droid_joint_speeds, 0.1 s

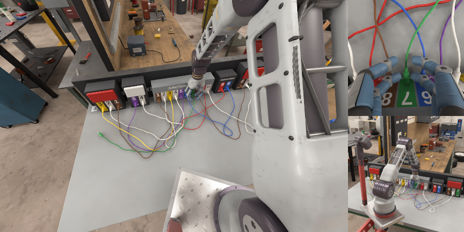R joints -24 46 97 0 38 -94, 783 235 53, -2 -1 -100, -47 88 0, 25, tips 18 -22 147, 18 19 146, -18 18 144, -18 -18 144. Torso joints 484. Base. Head 16 55. Camera 243 210 594, 55 16 -82, 28 -96 0

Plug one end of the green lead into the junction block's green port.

[0.00, 0.00, 0.00, 0.00, 0.00, 0.00, 0.73, 0.000, 0.000, 0.000, 0.000, 0.000, 0.000, 0.000, -0.023, 0.014, 0.000, 0.023, 0.014, 0.000, 0.000, 0.000, 0.00, 0.00, 0.00]
